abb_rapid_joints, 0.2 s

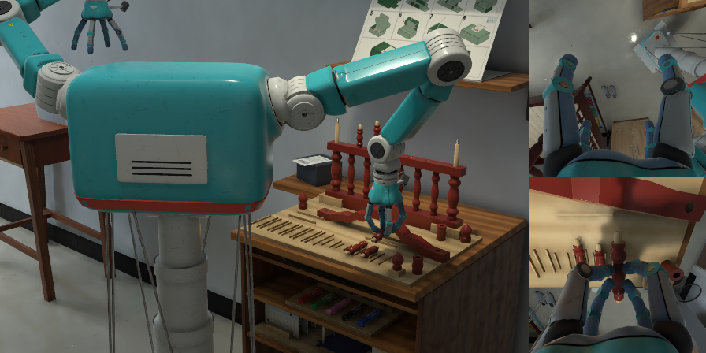R joints 17 113 -70 137 60 -38 -140, 177 -480 90, 3 -3 -100, -99 -17 -2, 20, tips 0 -15 121, 18 0 121, 0 19 122, -15 0 122. L joints 105 70 -65 87 -67 115 -44, 439 312 505, 0 0 -100, 0 -100 0, 126, tips 0 73 123, 73 0 123, 0 -73 123, -73 0 123. Torso joints 498. Base. Camera -1501 -368 746, 95 11 -30, 11 -99 -1
T_ROB_R: MoveAbsJ [17.2,113.5,-70.1,137.3,60.2,-38.1,-140.1], vmax, fine, tool0;
T_ROB_R: g_MoveTo 19.9;
T_ROB_R: Set_thumb [0.0,-14.7,121.3];
T_ROB_R: Set_index [18.0,0.0,121.4];
T_ROB_R: Set_middle [0.0,18.6,121.8];
T_ROB_R: Set_ring [-15.2,0.0,121.6];
T_ROB_L: MoveAbsJ [104.5,70.4,-64.8,87.2,-66.9,114.7,-43.6], vmax, fine, tool0;
T_ROB_L: g_MoveTo 126.1;
T_ROB_L: Set_thumb [0.0,72.7,123.1];
T_ROB_L: Set_index [72.8,0.0,123.1];
T_ROB_L: Set_middle [0.0,-72.8,123.1];
T_ROB_L: Set_ring [-72.8,0.0,123.1];
Set_torso [498.3];
Set_base [0.0,0.0,0.0];

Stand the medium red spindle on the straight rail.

T_ROB_R: MoveAbsJ [19.3,115.0,-67.5,139.2,53.9,-40.4,-133.2], vmax, fine, tool0;
T_ROB_R: g_MoveTo 5.4;
T_ROB_R: Set_thumb [0.0,-8.9,118.4];
T_ROB_R: Set_index [9.0,-2.0,117.4];
T_ROB_R: Set_middle [-1.0,10.6,117.8];
T_ROB_R: Set_ring [-5.2,-2.0,116.6];
